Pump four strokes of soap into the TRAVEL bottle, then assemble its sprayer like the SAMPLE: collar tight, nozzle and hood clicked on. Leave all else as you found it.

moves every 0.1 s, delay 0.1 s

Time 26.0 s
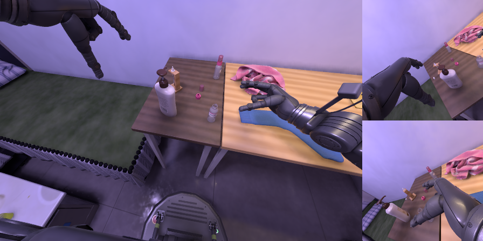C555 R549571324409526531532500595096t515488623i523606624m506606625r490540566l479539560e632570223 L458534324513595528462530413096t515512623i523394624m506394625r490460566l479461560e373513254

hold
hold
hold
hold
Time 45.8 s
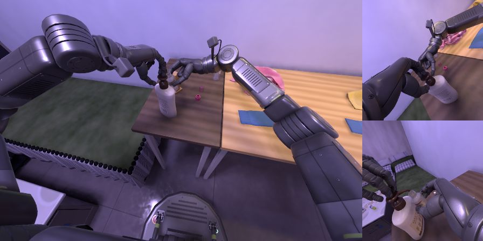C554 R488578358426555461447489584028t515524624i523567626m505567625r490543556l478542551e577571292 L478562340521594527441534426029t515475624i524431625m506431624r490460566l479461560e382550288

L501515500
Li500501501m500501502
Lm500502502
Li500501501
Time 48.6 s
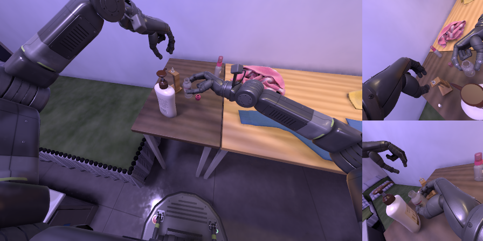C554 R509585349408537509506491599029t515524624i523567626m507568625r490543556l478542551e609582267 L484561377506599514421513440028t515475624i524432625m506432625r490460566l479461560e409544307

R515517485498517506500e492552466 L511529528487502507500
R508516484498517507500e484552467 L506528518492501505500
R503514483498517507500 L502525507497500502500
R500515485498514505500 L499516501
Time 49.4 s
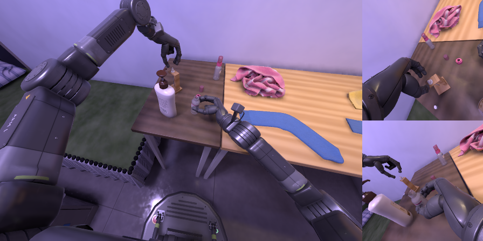C554 R514599341412526539540500591029t515524624i523567626m507568625r490543556l478542551e596613244 L487575385499600500419499441028t515475624i524432625m506432625r490460566l479461560e423547313

hold
hold
hold
hold
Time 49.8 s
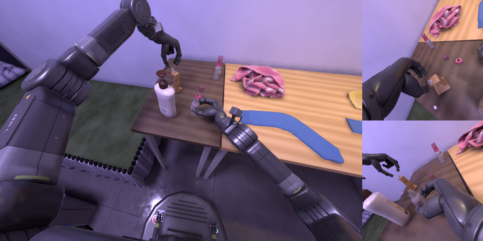C554 R514601341412526539540499591029t516524624i523567626m507567625r490543556l478542551e596613243 L487575385499600500419499441028t515475624i524432625m506432625r490460566l479461560e423547312

hold
R499499500
hold
hold
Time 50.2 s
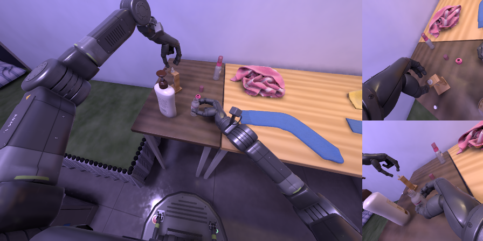C554 R513601341412526539540500592029t516524624i523567626m507567625r490543556l478542551e596613244 L487575385499600500419499441028t515475624i524432625m506432625r490460566l479461560e423547312

hold
hold
hold
hold
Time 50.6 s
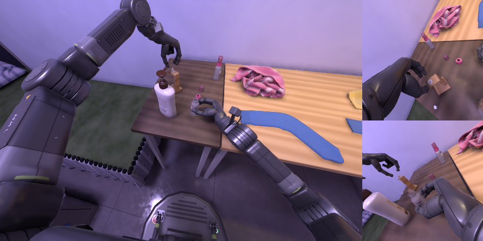C554 R513601341412526539540500592029t516524624i523567626m507567625r490543556l478542551e596613244 L487575385499600500419499441028t515475624i524432625m506432625r490460566l479461560e423547312

hold
hold
hold
L500505499
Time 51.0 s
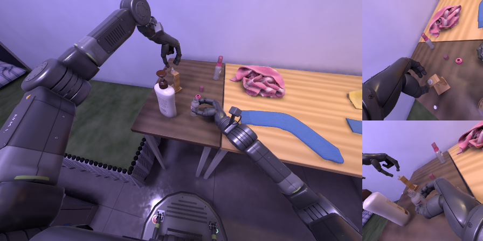C554 R513601341412526539540500592029t516524624i523567626m507567625r490543556l478542551e596613244 L487575385499600500419499441028t515475624i524432625m506432625r490460566l479461560e423547312

L500512499
L500515499
L500512499
L500507499
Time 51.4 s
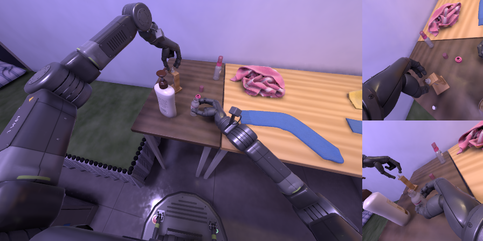C554 R513601341412526539540500592029t516524624i523567626m507567625r490543556l478542551e596613244 L487581385499600500419499441028t515475624i524432625m506432625r490460566l479461560e422550312

hold
Rt502530490m499487495
hold
hold
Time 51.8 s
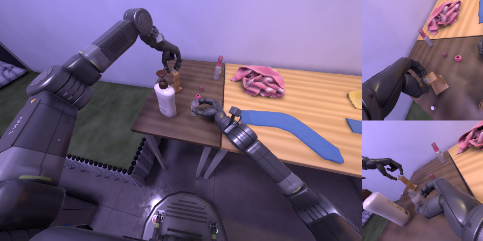C554 R513601341412526539540499592029t516524624i523567626m507567625r490543556l478542551e596613244 L487582386499600500419499441028t515475624i524432625m506432625r490460566l479461560e422550312

R500500499
hold
hold
hold
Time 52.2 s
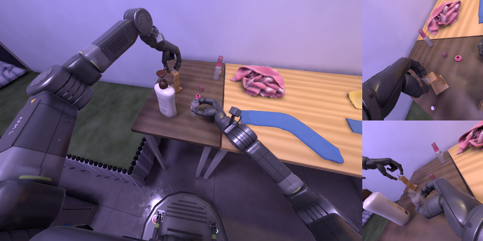C554 R513601341412526539540499592029t516524624i523567626m507567625r490543556l478542551e596613244 L487582386499600500419499441028t515475624i524432625m506432625r490460566l479461560e422550312

hold
hold
hold
hold
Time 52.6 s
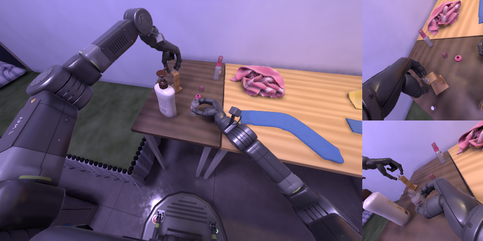C554 R513601341412526539540499592029t516524624i523567626m507567625r490543556l478542551e596613244 L487582386499600500419499441028t515475624i524432625m506432625r490460566l479461560e422550312

hold
Lt500496500i500506500m500505500
hold
Lt500496500i499506500m500505500
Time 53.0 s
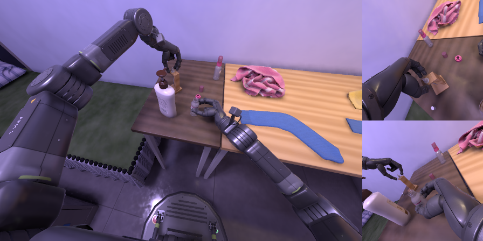C554 R513601341412526539540499592029t516524624i523567626m507567625r490543556l478542551e596613244 L487582386499600500419499441023t515473624i524435626m506435625r490460566l479461560e422550312

Lt500496500i499506500m500505500
Li500506500m500505500
Lt500496500i500504500m500505500
Lt500496500i500500499m500505500
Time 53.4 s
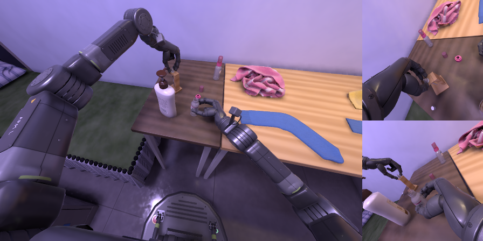C554 R513601341412526539540499592029t516524624i523567626m507567625r490543556l478542551e596613244 L487582386499600500419499441011t515468624i524442626m506442625r490460566l479461560e422550312

Lt500496500m500505500
Lt500501500m500505500
Lm500505500
Lt500496499i500502500m500501499r500500499
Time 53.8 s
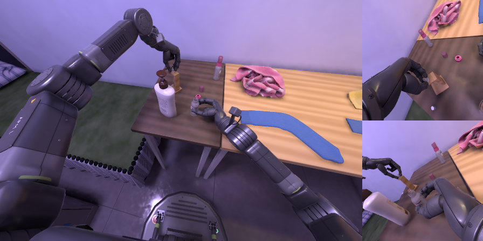C554 R513601341412526539540499592029t516524624i523567626m507567625r490543556l478542551e596613244 L487582386499600500419499441008t515467624i524441625m506448625r490460566l479461560e422550312

Lt501490498i499504499m500501498r500500497l501500497
Rt501530490 L500495499t500492498
L500488499t500497500i500501500r500500497
L501479498i500502499r500500497l500500498e504488501
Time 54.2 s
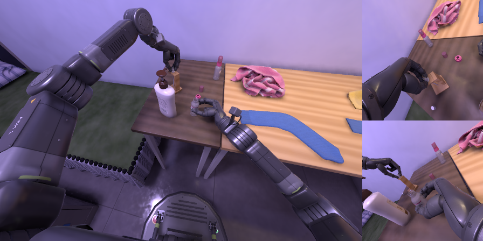C554 R513601341412526539540499592029t516524624i523567626m507567625r490543556l478542551e596613244 L487580386499600500420499441002t515462624i523442625m506448624r490460563l479461557e422549312

L501471498t501498499i500503499l500500498e505482501
L500466499m500500501r500499498l500499498
L500466499
L500465499t501498500
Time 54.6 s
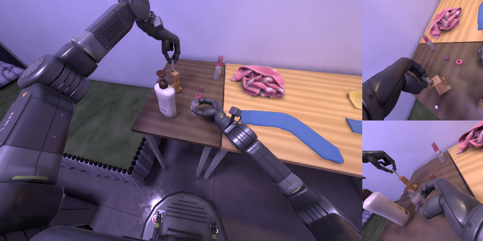C554 R513601341412526539540499592029t516524624i523567626m507567625r490543556l478542551e596613244 L487566385499600500420499441002t515463623i524442625m506448624r490459560l479460555e425541313

L500464498
L502465490501500499500
L505468475502500498500
L509478463502500498500e476495493
